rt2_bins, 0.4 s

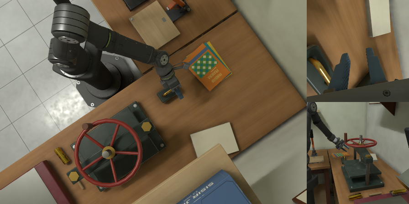R 104 548 108, 50 55 -67, 54 41 74, 30. Camera 253 457 1328, -7 -2 -100, -18 98 0

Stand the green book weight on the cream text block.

0 101 81 116 113 124 126 186
